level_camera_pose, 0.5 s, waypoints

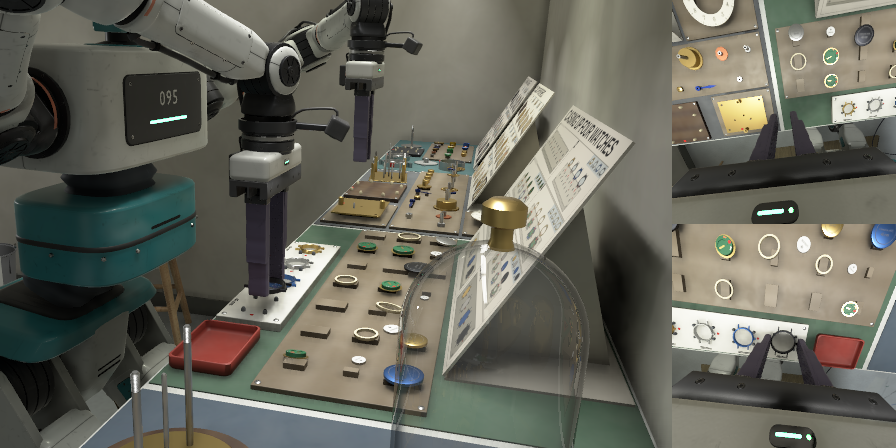R -77 287 764, 0 100 0, -24 0 -97, 48. L 55 189 1167, 0 100 0, -23 0 -97, 23. Base. Camera 332, 1 27 96, 100 -4 0
R481572441500600500476500403048 L514547542500600500477500403023 B500500500

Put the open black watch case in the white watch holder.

R479574441499600500477500403037
